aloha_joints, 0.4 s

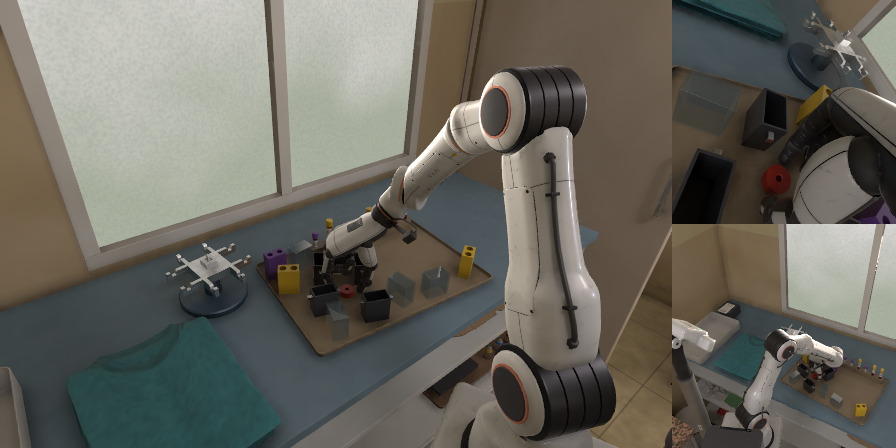R joints 46 22 114 36 56 -128, 499 -262 31, -1 0 -100, 86 51 0, 25, tips 21 34 177, 22 99 178, 9 62 106, -14 57 94, -30 56 85. Torso joints 512. Base. Camera 121 467 709, 42 -74 -52, -87 -50 1
[0.803, 0.378, 1.982, 0.633, 0.986, -2.236, 0.18, 0.021, 0.034, 0.177, 0.022, 0.099, 0.178, 0.009, 0.062, 0.106, -0.014, 0.057, 0.094, -0.030, 0.056, 0.085, 0.512, 0.000, 0.000, 0.000]

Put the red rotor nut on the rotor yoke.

[0.804, 0.379, 1.988, 0.643, 0.978, -2.244, 0.15, 0.021, 0.038, 0.177, 0.022, 0.095, 0.178, 0.009, 0.062, 0.106, -0.014, 0.057, 0.094, -0.029, 0.056, 0.085, 0.512, 0.000, 0.000, 0.000]
